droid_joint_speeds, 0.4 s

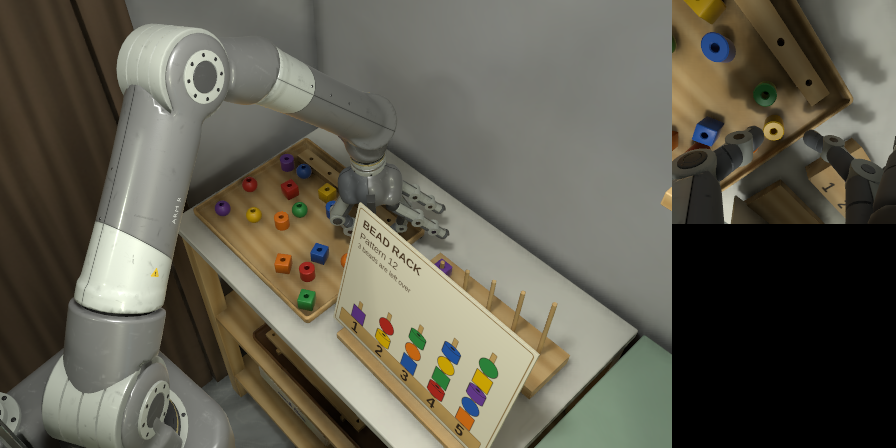R joints -25 42 -23 99 7 47 28, 632 72 69, 4 -4 -100, 68 -73 5, 46, tips 0 -36 176, 30 125 157, 0 33 178, -30 125 157. Torso joints 721. Base. Camera -20 -485 1116, 45 45 -77, 67 -74 -5

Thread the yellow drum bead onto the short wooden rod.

[-0.06, -0.01, -0.04, 0.10, 0.08, -0.08, 0.19, 0.70, 0.000, 0.000, 0.000, 0.000, 0.000, 0.000, 0.000, 0.000, 0.000, 0.000, 0.000, 0.000, 0.000, 0.000, 0.000, 0.000]
